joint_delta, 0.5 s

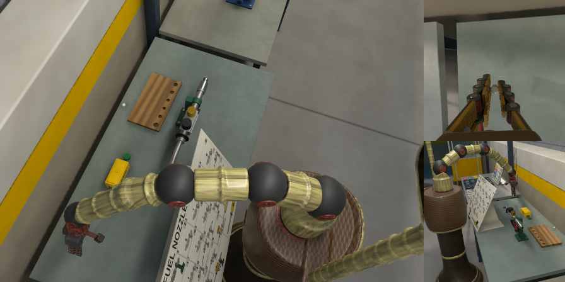R joints -15 61 21 55 21 33 0, 782 259 104, 13 23 -96, -1 -97 -24, 13. Torso joints 424. Base. Camera 366 435 1556, 2 -46 -89, -97 -23 9

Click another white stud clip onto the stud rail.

R640394529598662621518494 B500500500
